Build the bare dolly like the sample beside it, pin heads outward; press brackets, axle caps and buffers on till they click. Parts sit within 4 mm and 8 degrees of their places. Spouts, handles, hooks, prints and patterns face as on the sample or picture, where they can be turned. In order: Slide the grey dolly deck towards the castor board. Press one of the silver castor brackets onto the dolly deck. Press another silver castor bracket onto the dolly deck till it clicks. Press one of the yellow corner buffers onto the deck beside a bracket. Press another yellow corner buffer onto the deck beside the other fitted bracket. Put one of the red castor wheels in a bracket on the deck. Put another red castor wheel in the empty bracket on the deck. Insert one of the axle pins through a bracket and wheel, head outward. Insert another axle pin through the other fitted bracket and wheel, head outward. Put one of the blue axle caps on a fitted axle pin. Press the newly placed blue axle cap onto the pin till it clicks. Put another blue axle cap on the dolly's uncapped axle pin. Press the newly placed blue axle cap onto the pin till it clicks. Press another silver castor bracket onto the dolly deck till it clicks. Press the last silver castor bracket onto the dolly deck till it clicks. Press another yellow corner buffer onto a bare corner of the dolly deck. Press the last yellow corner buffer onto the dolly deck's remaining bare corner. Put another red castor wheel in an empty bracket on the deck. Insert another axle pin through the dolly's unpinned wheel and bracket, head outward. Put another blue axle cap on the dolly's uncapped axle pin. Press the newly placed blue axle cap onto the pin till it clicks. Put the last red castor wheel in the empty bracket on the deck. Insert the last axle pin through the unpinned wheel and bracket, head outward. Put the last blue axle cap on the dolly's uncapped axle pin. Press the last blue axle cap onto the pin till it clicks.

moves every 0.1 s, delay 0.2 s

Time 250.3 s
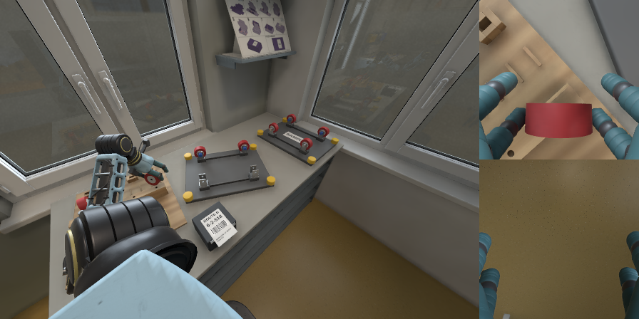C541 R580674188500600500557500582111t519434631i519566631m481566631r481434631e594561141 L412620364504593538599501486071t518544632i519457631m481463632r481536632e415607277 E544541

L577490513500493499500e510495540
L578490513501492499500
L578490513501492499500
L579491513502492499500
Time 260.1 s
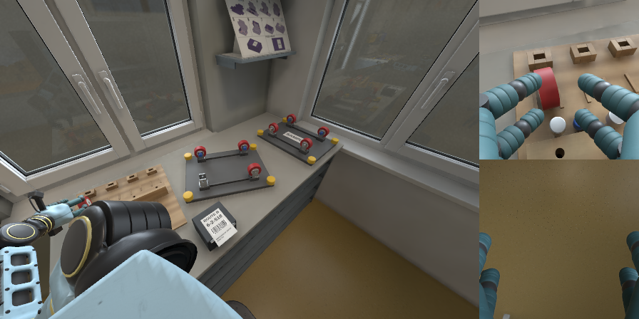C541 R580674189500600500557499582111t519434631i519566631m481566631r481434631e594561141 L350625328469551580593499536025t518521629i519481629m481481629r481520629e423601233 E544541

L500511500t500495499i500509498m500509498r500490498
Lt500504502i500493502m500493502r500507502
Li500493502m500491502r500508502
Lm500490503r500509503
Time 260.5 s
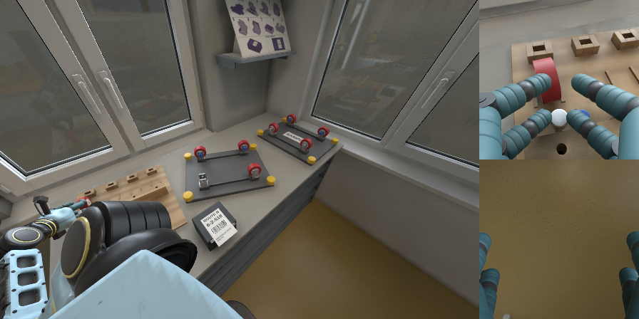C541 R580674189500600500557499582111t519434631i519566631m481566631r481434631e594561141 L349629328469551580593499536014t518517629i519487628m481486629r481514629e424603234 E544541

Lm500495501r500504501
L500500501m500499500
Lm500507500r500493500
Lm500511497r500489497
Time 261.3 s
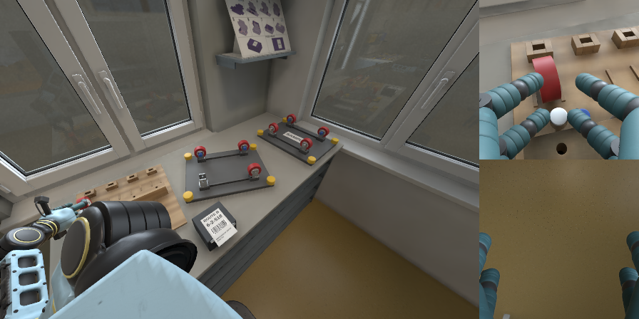C541 R580674189500600500557499582111t519434631i519566631m481566631r481434631e594561141 L349630328470552580593499536026t518521631i519479631m481484630r481515630e424603234 E544541

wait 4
L500495500
L500489500
L500478500
L502470501500501500500
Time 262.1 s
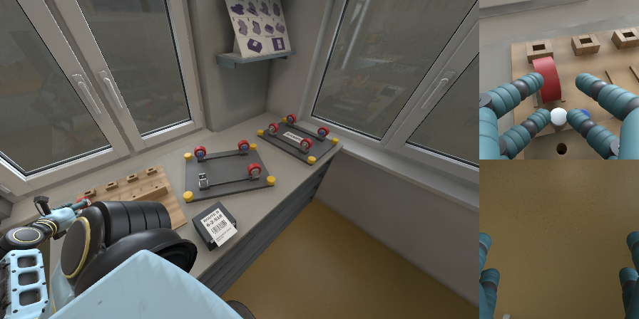C541 R580674189500600500557499582111t519434631i519566631m481566631r481434631e594561141 L349629328470552580593499536026t518521631i519479631m481485630r481515630e424602234 E544541

L507464502499503502500e495491494
L514463504497506506500e499496497
L528469507493511512500e504500497
L540477511489516518500e508506499
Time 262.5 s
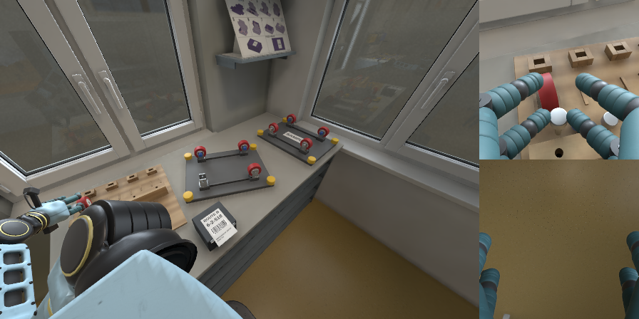C541 R580674189500600500557499582111t519434631i519566631m481566631r481434631e594561141 L351619328470552580594501534026t518521631i519479631m481485630r481515630e422600232 E544541

L548487517487521523500e507504498
L551493522486525526500e502501499
L551498528485528528500e498504507
L550500533485529528500e491503512
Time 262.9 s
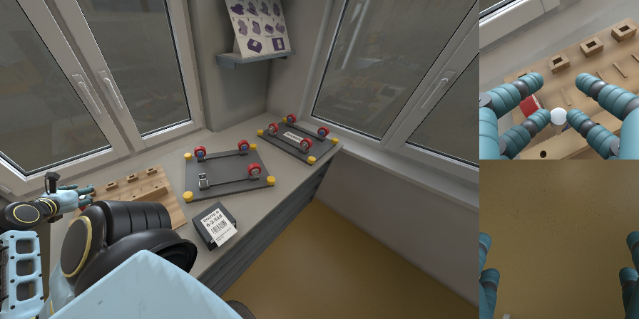C541 R580674189500600500557499582111t519434631i519566631m481566631r481434631e594561141 L364611332474556579596526514026t518521631i519479631m481485630r481515630e424601232 E544541

L550501540486529527500e483500518
L550502544487529526500e479502526
L552503548488528524500e479506536
L554503550490526522500
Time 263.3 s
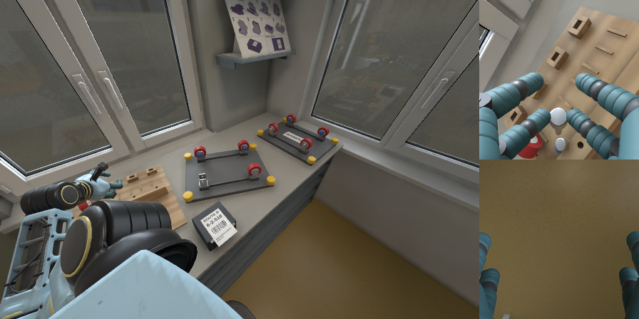C541 R580674189500600500557499582111t519434631i519566631m481566631r481434631e594561141 L382611344480562576579556475026t518521631i519479631m481485630r481515630e421601235 E544541

L557502549491524520500
L561502546493522518500
L565502541493520516500
L568502537494519515500
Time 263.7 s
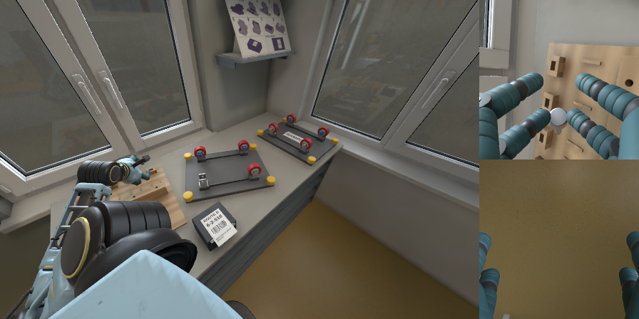C541 R580674189500600500557499582111t519434631i519566631m481566631r481434631e594561141 L405612364486568572546569444026t518521631i519479631m481485630r481515630e411602252 E544541

L571503531495518514500e485491552
L573503525495518513500e489489553
L575503518495517512500e493487554
L575503512495517511500e498486556
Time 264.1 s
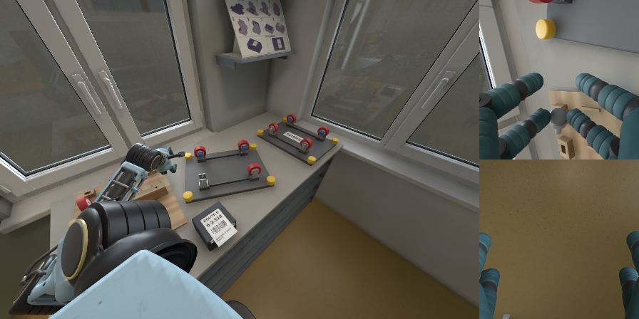C541 R580674188500600500557500582111t519434631i519566631m481566631r481434631e594561141 L426613374489570571522571433026t518521631i519479631m481485630r481515630e407600266 E544541

L576503505496518511500e501484555
L577504499496519512500e505480558
L577504492495520512500e509475559
L575504486495520513500
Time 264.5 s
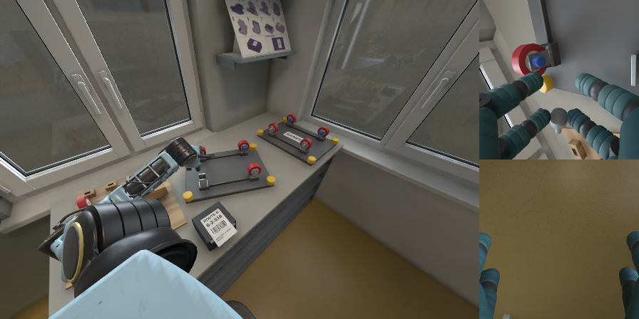C541 R580674188500600500557500582111t519434631i519566631m481566631r481434631e594561141 L453615378492572569496568427026t518521631i519479631m481485630r481515630e405595286 E544541

L571504481495521513500
L566505477495522513500
L562506474495524514500e532484543
L562507471495527516500e542510531
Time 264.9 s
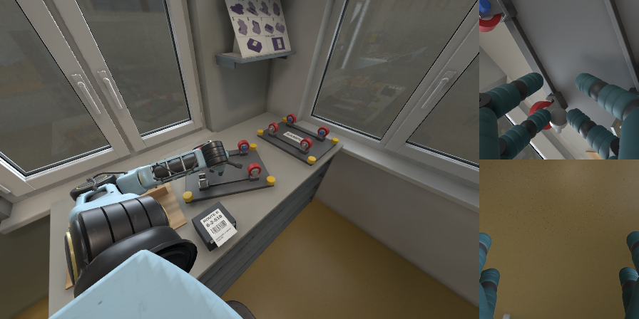C541 R580674188500600500557500582111t519434631i519566631m481566631r481434631e594561140 L480617374496575566467561429026t518521631i519479631m481485630r481515630e410585308 E544541

L564508469495531517500
L565508467495534519500
L559511470495535518500
L552513474496534517500
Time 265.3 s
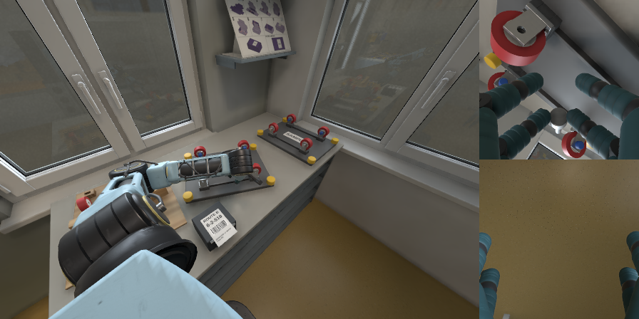C541 R580674188500600500557500582111t519434631i519566631m481566631r481434631e593561140 L504620362501578562429544445026t518521631i519479631m481485630r481515630e428588322 E544541

L539514481497527513500
L527513487498519509500
L515509492499511505500
hold
